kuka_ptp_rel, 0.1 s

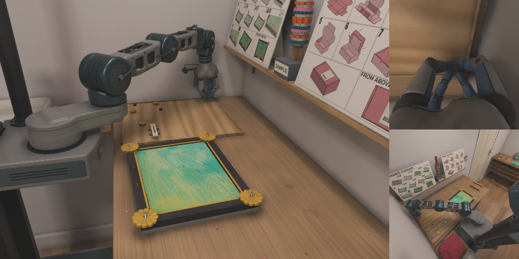R joints -25 -19 75 23 2 75 -6, 634 468 40, 9 7 -99, 66 74 11, 12, tips 0 -13 156, 20 0 157, 0 18 156, -15 0 157. Torso joints 561. Base. Camera 256 -844 520, 21 87 -44, 97 -23 1

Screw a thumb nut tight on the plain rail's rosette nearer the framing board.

PTP_REL {A1 1.07, A2 -1.35, A3 -0.60, A4 1.19, A5 -0.15, A6 0.47, A7 0.31}
GRIP(0.0)
